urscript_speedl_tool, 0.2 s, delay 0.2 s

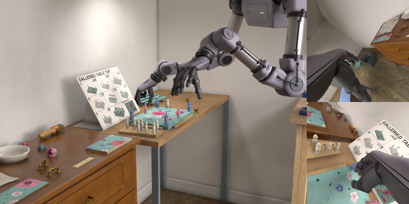R -52 499 2072, -2 100 1, -99 -2 -17, 24, tips 15 27 124, 22 66 125, 5 66 125, -11 40 66, -27 38 59. L 115 289 1339, -4 93 -36, 77 26 58, 96, tips 15 12 123, 26 -105 124, 5 -106 125, -16 -106 122, -40 -102 103. Base. Camera 604, 0 23 97, 100 1 0

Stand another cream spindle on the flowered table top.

speedl(in_tool([0.147, 0.158, -0.007, 0.00, -0.01, -0.49]), a=5) # right
rq_move(190) # right
set_thumb([0.000, 0.000, 0.000]) # right
set_index([0.000, 0.000, 0.000]) # right
set_middle([0.000, 0.000, 0.000]) # right
set_ring([0.000, 0.000, 0.000]) # right
set_little([0.000, 0.000, 0.000]) # right
speedl(in_tool([0.000, 0.000, 0.000, 0.00, 0.00, 0.00]), a=5) # left
rq_move(0) # left
set_thumb([0.000, 0.000, 0.000]) # left
set_index([0.000, 0.000, 0.000]) # left
set_middle([0.000, 0.000, 0.000]) # left
set_ring([0.000, 0.000, 0.000]) # left
set_little([0.000, 0.000, 0.000]) # left
set_base([0.000, 0.000, 0.00])
